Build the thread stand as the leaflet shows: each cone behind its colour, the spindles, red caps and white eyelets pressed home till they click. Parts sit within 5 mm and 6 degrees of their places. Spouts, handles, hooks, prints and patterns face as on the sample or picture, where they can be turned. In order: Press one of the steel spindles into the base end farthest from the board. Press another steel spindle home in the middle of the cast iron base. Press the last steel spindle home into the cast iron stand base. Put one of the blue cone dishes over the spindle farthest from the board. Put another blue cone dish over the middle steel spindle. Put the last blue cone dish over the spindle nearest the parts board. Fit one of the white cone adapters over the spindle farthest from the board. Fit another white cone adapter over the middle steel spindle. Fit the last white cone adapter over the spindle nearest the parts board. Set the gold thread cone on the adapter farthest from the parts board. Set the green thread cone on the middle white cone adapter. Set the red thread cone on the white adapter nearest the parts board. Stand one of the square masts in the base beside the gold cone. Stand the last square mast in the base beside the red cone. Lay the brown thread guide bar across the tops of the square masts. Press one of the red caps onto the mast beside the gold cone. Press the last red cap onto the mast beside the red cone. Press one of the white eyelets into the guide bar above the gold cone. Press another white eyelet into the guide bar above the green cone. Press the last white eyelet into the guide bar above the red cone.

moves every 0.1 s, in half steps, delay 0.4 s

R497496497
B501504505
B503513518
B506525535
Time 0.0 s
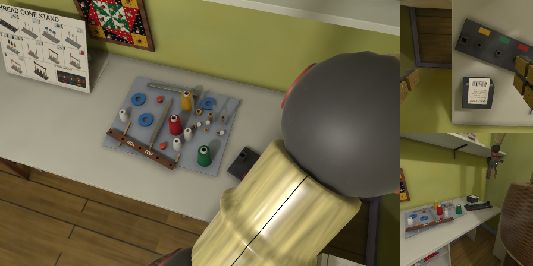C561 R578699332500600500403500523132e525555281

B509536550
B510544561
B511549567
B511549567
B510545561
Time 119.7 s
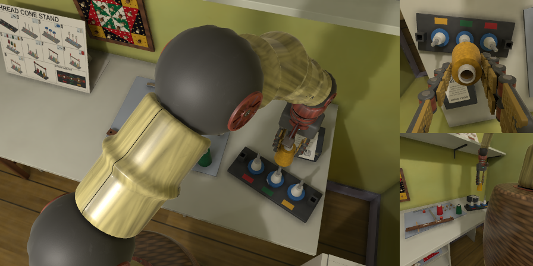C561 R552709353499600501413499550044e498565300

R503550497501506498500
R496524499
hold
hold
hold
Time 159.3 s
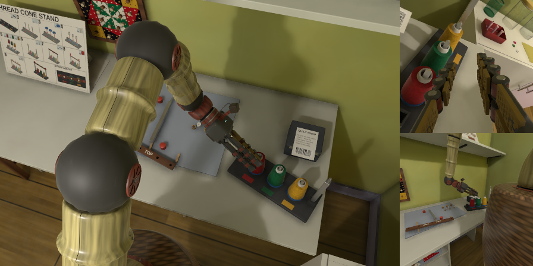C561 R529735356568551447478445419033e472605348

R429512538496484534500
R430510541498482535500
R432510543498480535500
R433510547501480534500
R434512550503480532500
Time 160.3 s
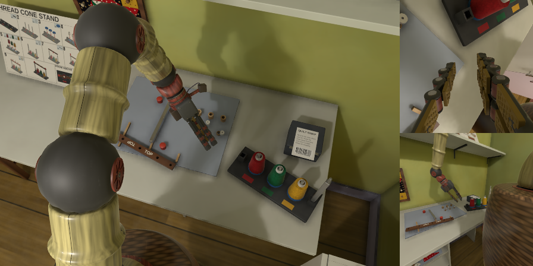C561 R492742378543582462540445427033e458596348

R437510561511474528500
R437512561511474528500
R437510561513474527500
R436510563514472525500
R436510563514470523500
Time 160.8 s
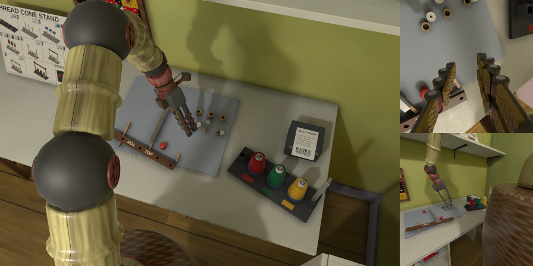C561 R477745392529592474566461435033e454595349

R439516562515470521500
R444522559515472521500
R457532542513476518500
R476532524511482513500
R491526508506490508500
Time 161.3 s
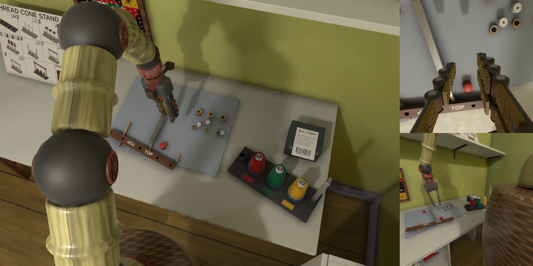C561 R458749411511599490588486454033e450597351

R499510502
hold
hold
hold
hold
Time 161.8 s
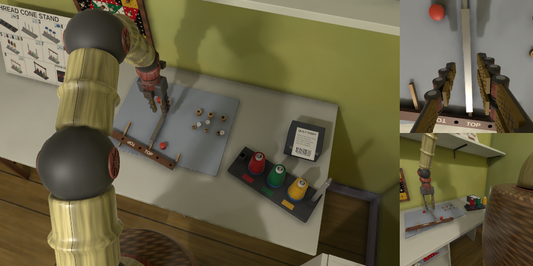C561 R450757419501600499595499468033e449604354

hold
R502498499
hold
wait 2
R501512496502500501500
R501530496
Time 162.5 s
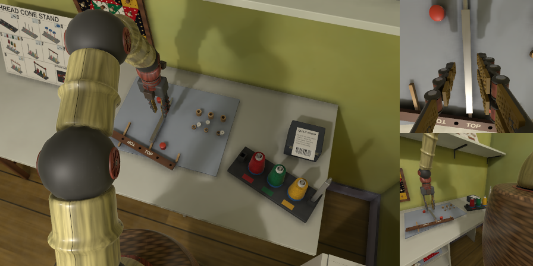C561 R450757419500600499595500468033e449604354

R502544494502500501500
R503544497
R502536494
R501520498
R501506498
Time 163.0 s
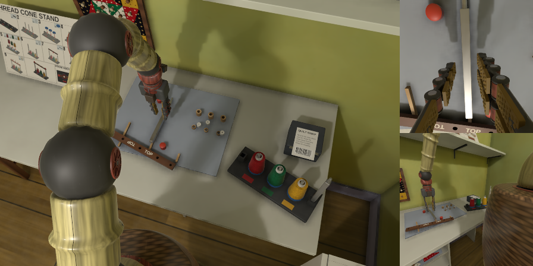C561 R450762419500600500595500468033e450606355

hold
hold
hold
R501496498500500500468
hold
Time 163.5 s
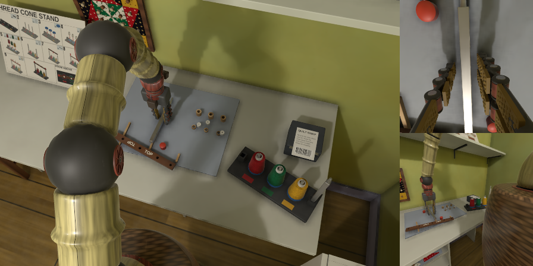C561 R451769418500600501595500468033e450613357

hold
hold
hold
hold
hold
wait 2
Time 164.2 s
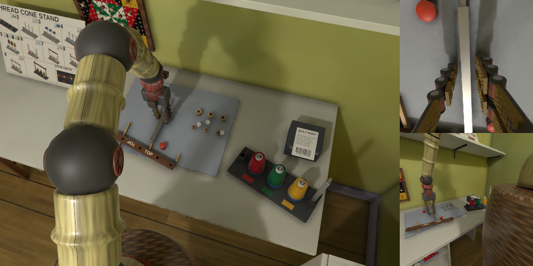C561 R451769418500600501595500468024e450613357

hold
R501494498
R501478498
R505458495499504498500
R521448485493514494500
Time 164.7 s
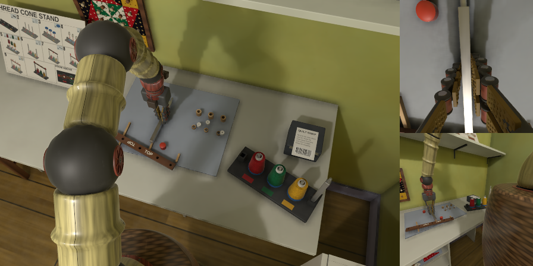C561 R451769418500600501595500468014e450613357

R536448475488522490500
R546458469485528487500
R549468472485530485500
R548476470484530483500
R547476472485530481500
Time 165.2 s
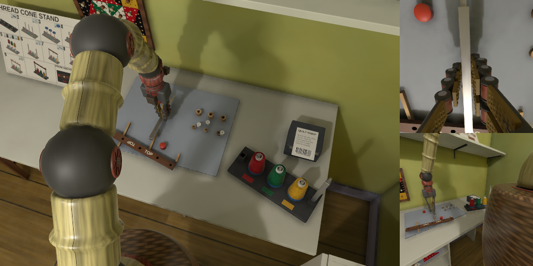C561 R453761416503600498593497462013e450607355

R546476471486530477500
R546476469486528475500
R544476469489528474500
R544476471491528474500
R543476473491526473500
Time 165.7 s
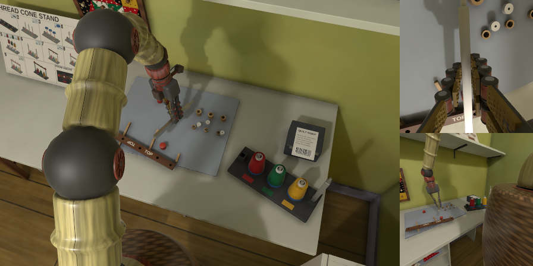C561 R465754410513598484579480442013e453604354

R543478473492524471500
R541478472492524469500
R539478474492522469500
R539478474494522469500
R539478474497522468500
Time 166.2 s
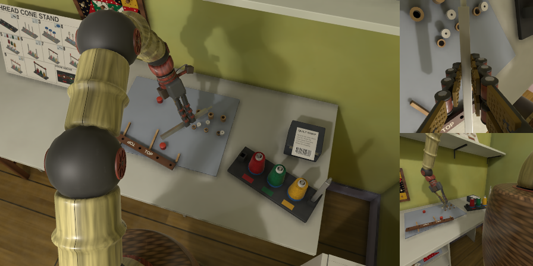C561 R478748402530590468552456427013e454605355

R539478474497520468500
R538480475497518466500
R538480475500518465500
R536478475500518465500
R536478475500516465500
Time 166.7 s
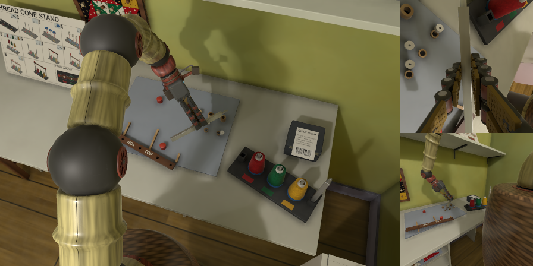C561 R488743396544579457525443422013e453609356

R536480475500514465500
R536478477502514465500
R534478476502512465500
R534480476502512463500
R534480476504510464500
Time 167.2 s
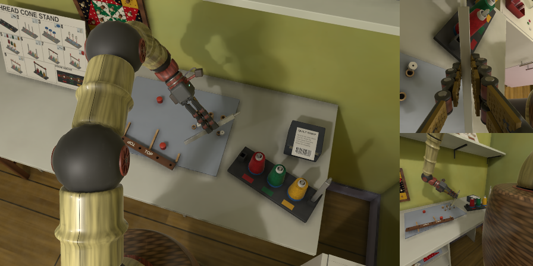C561 R499738389560560447490440421013e454614358

R534480476504510464500
R533478478505508462500
R533480478505508462500
R531480478507506462500
R531482478507504462500
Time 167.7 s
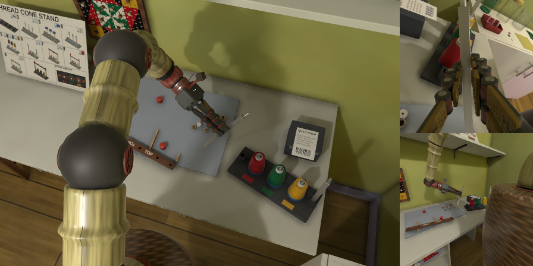C561 R508733384570540441463450422013e455621360

R529486479507504462500
R524494482507502462500
R519498485507500462500
R514504487506498464500
R511508491505496466500
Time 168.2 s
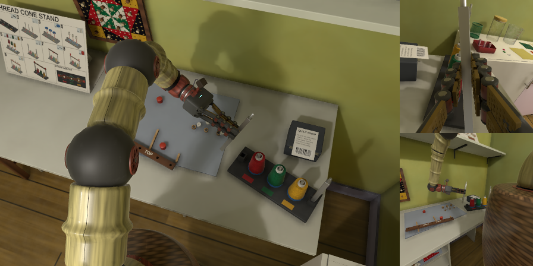C561 R517729379576518438444471422013e458628361

R506510493505496474500
R502510494505498483500
R499504496
R499498496501500496500
hold
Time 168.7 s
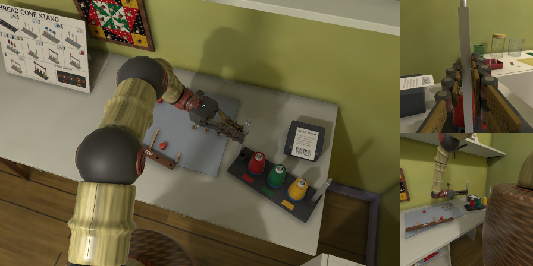C561 R522731376579496439439495421013e460642362

R499496498500500500500
hold
hold
hold
R497496497
hold
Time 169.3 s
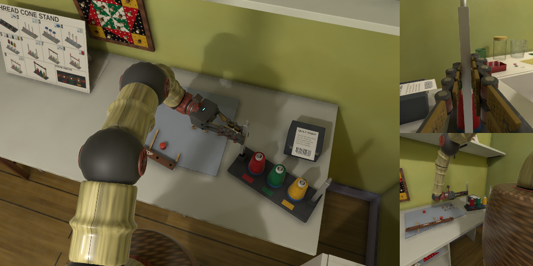C561 R522732376579493440439500420013e461647362

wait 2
R503504497498500499500
R505514495
R506514493
R504508493
R504504495
R504504495
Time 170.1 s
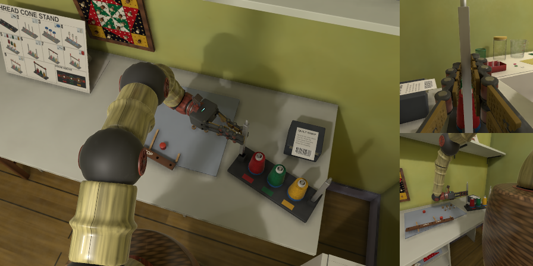C561 R522733376579493439439500421013e461648362

R499504498
R497506497
R496504499
hold
hold
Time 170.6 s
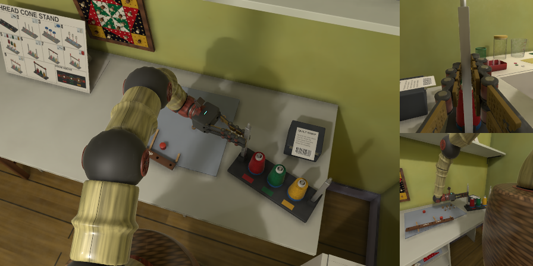C561 R524736375579493440439499421013e462651362

hold
hold
R499508498
R499522498
R499528498
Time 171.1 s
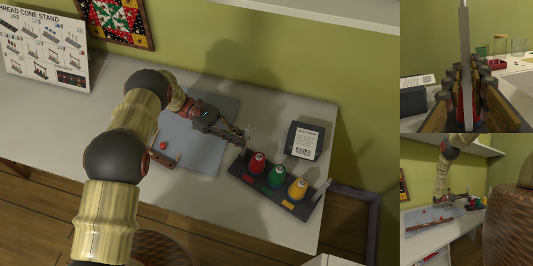C561 R523738375579492440439499420013e462653362

R499522498
R499516498
R499508498
R499502498
hold
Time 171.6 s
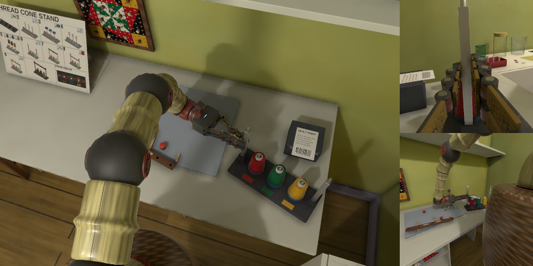C561 R523742375579492439439499421013e462657362

hold
R499500498500500500531
hold
R499500496
hold
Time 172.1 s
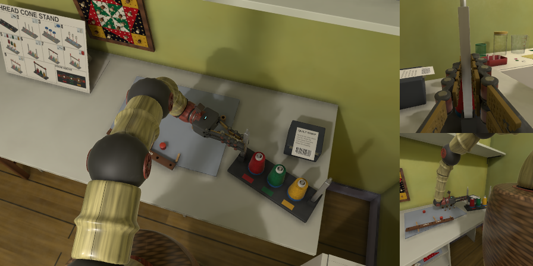C561 R523744375579492440439499421013e462660362

hold
hold
hold
hold
R490498506
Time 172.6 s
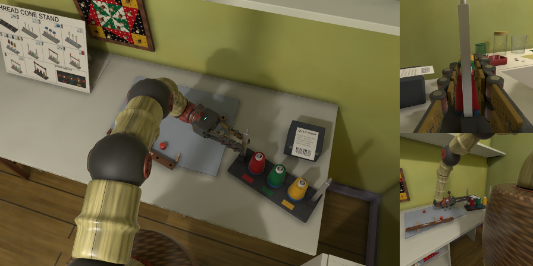C561 R523745375579492440439499421027e462661362

R472498517
R456500523508498500500
R444502522522494502500
R444502515533494501500
R450502509537494502500
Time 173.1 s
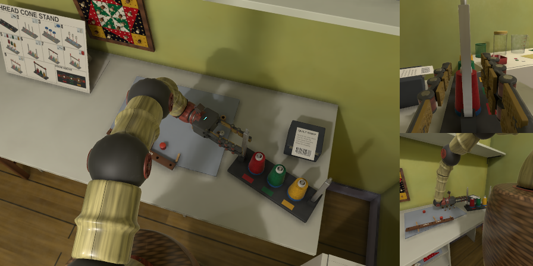C561 R523745376579492440439499421045e461661362

R458502503537498502500
R462502502539502503500
R465502500539504503500
R465502500539506503500
R465502500537510502500
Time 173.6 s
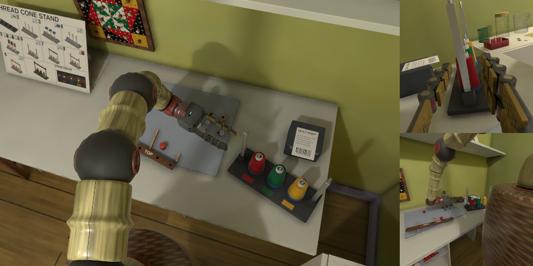C561 R510747381582505443443515419045e451655363

R466502501537512502500
R467502499536512504500
R467502499536514504500
R467500499537516502500
R467500499535516502500
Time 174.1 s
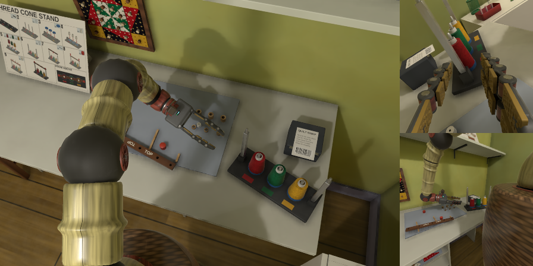C561 R500748382580526445440541432045e446642361

R467502499532518503500
R469502500532520503500
R470502498532520503500
R469500500532522503500
R469500500530524502500
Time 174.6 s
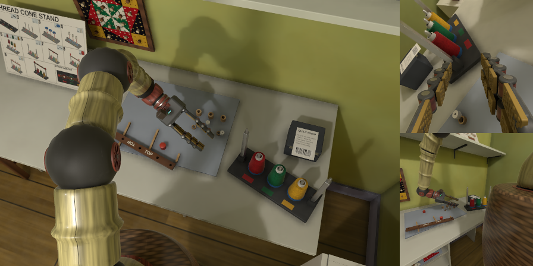C561 R491749382572545448432559457045e443631359

R469502500530524502500
R469502500530524502500
R469500500529526502500
R470500498527526501500
R471500500529526502500
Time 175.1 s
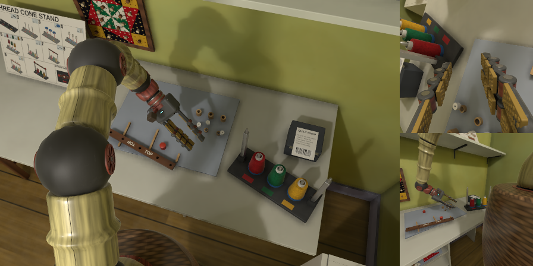C561 R482751382562561450426566490045e443622356

R471500500528528504500
R471502498526530503500
R471500500524530503500
R469500500522530502500
R469500500522530502500
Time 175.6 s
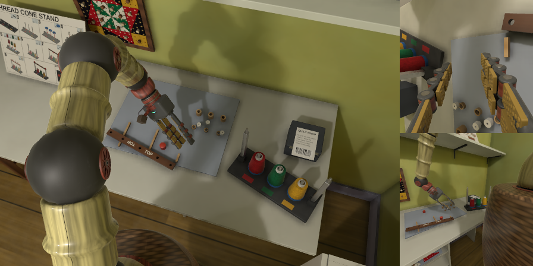C561 R474752383551573455427565521045e442614352

R471502500522530502500
R471500500522532502500
R471500498522532504500
R471500500522532504500
R471500500520532504500
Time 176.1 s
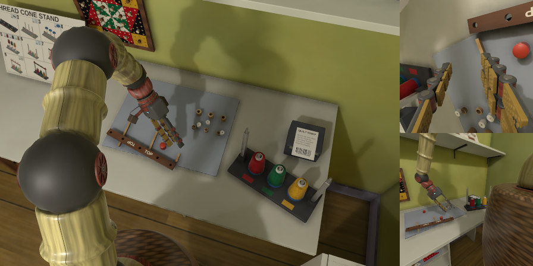C561 R466753383539584461436555554045e443608349

R471502500518534503500
R471500500518534503500
R471500500518534503500
R471500500518534503500
R471500500515534504500
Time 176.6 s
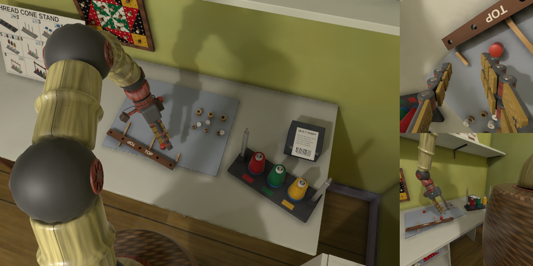C561 R458754383527591469456540580045e443603345

R471500498515534504500
R471500500515536504500
R471500500515536504500
R471500500513536504500
R470500498513534504500
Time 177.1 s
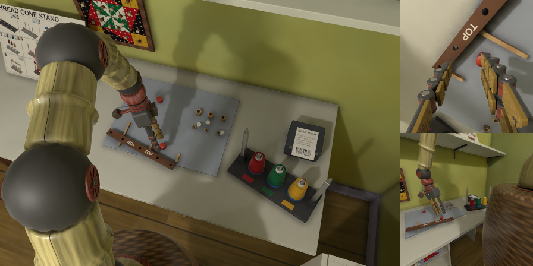C561 R449755384517596478483525595045e442599341

R469500500513534504500
R471500500513536506500
R473502499511534505500
R477498502511530505500
R479498500509526505500
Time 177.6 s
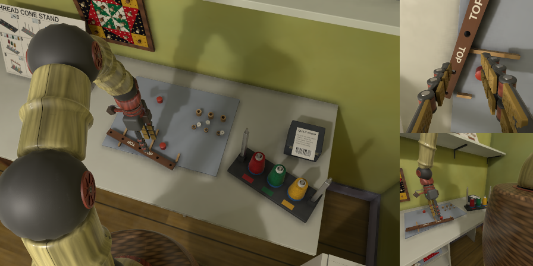C561 R440756384507599488518510598045e440597338

R482500499507522504500
R488498499506516502500
R496496499504508501500
R501496498
hold
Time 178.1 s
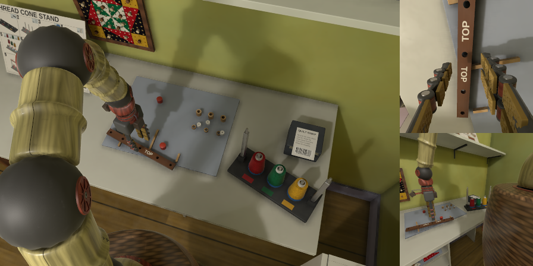C561 R433756385501600497546502589045e438595335

hold
hold
hold
R504496499
hold
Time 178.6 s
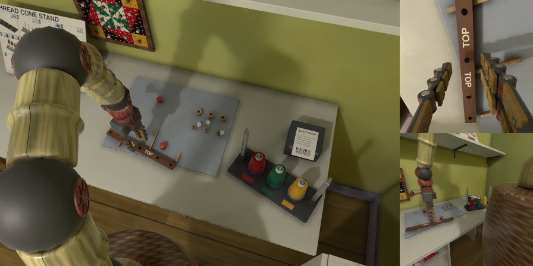C561 R431757385500600500553500585045e438595335

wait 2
R502512499
R502528499500498500500
R503540497
R502540499
R502532499
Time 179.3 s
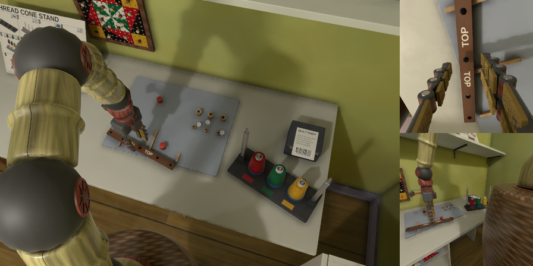C561 R431757385500600500553500585045e438595335

R503518497
R501506496
hold
hold
hold
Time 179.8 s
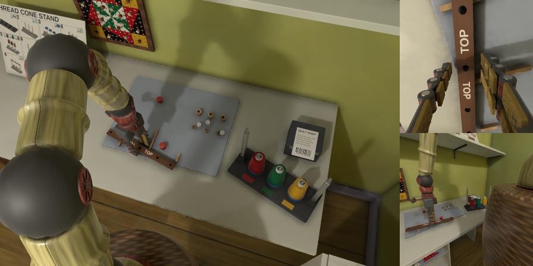C561 R431767385501600499552500586045e437603339

R502498499500498500460
R502498499500498500460
R502496499500500500460
hold
hold
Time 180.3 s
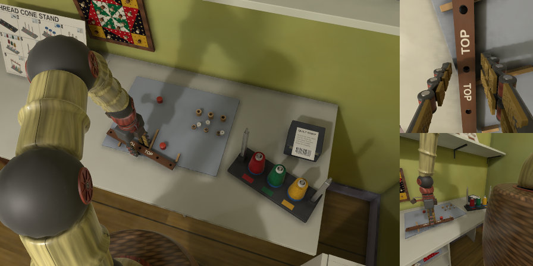C561 R431768385501600500552500586045e437604339

R502496499502500501461
hold
hold
hold
hold
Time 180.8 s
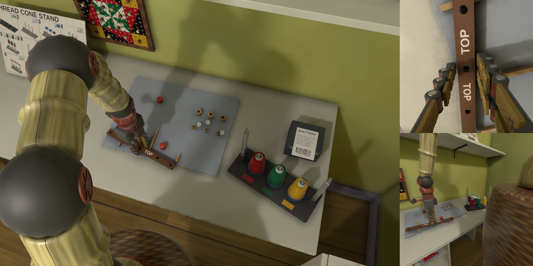C561 R431768385501600500551500586032e437604339

R502488499
R503470497
R517452492
R541440487498502501500
R566438481
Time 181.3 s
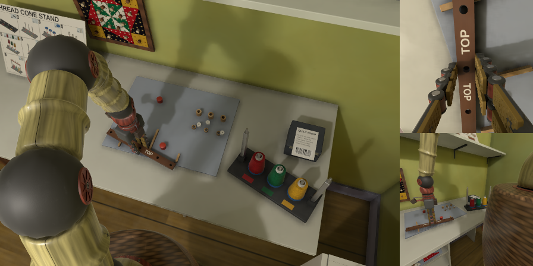C561 R431767385501600500551499586026e437603339

R584442476500502500500
R593448472500504500500
R594450470
R593452472499502498500
R593452472499502498500
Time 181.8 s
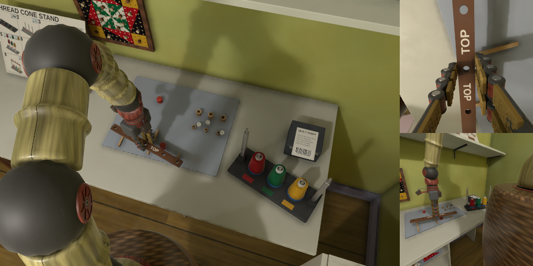C561 R441754382500600500552500585025e443593334

R593450472499504498500
R593450472
R591450472499502498500
R593450472499504498500
R593450472
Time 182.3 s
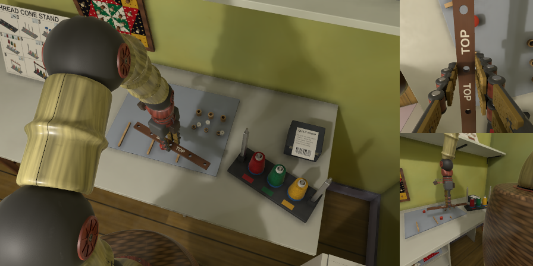C561 R463743376499600500554500584025e457582324

R593450472498502499500
R591450472498502499500
R591450472499504498500
R591450472
R591448472501502498500
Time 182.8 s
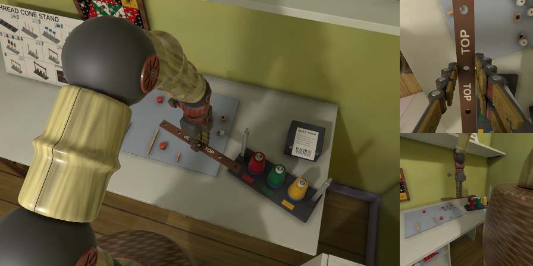C561 R490729368500600500557500582025e469573314

R589450471501504498500
R584452474
R571460478498502499500
R552470484
R532480490
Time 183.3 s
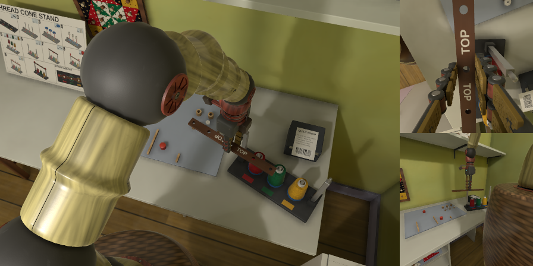C561 R515717360499600501559500581025e478567304

R510490494499500498500
hold
hold
hold
hold
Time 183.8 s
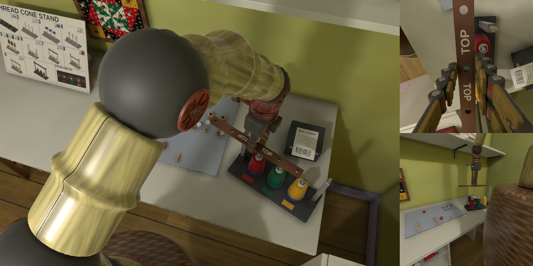C561 R530709356499600500560501580025e484565299

hold
R497498497
hold
hold
hold
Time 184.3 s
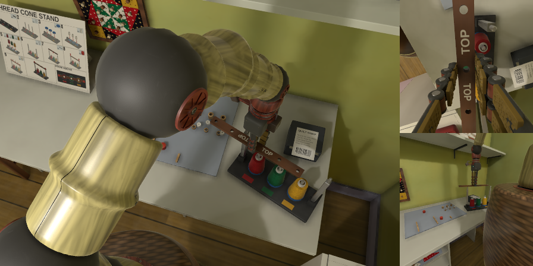C561 R529709356500600500560500580025e484565299

R516496494
R538496490
R553496488
R562496488
R563498485
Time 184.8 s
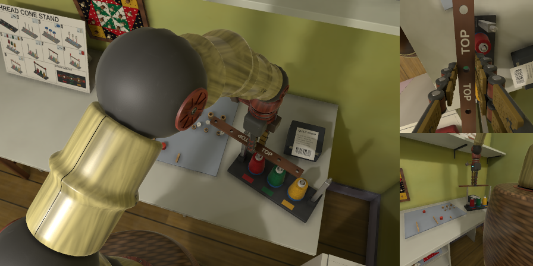C561 R529709356500600500560500580025e484565299

R562498486
R551500488
R540502491
R523506494
R507508496
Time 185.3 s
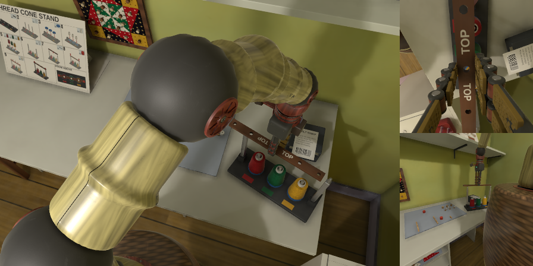C561 R545710354499600500560501580025e491567299

R499510498
R497510497
R497504497
hold
hold
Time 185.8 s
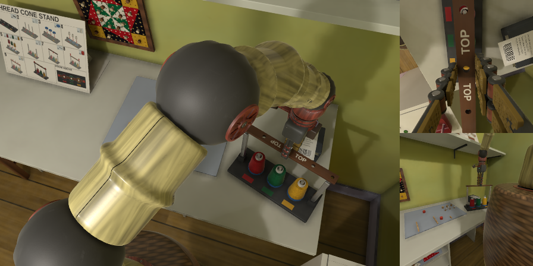C561 R553712352500600499560500580025e497570300

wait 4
R496496499
hold
hold
R499496498
hold
